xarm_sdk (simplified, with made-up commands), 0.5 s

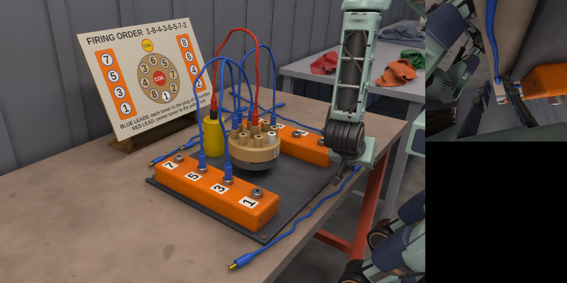R 204 115 825, 6 -79 -61, 99 14 -9, 32. Base. Camera -32 1007 1311, 58 -68 -45, -76 -65 0
arm.set_servo_cartesian([204.0, 114.7, 824.8, -171.8, 51.7, 104.6])
arm.set_gripper_position(196)
base.move(0.0, 0.0, 0.0)

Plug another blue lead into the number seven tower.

arm.set_servo_cartesian([203.8, 114.8, 825.0, -171.8, 51.7, 104.1])
arm.set_gripper_position(0)
base.move(-0.1, 0.2, 0.0)
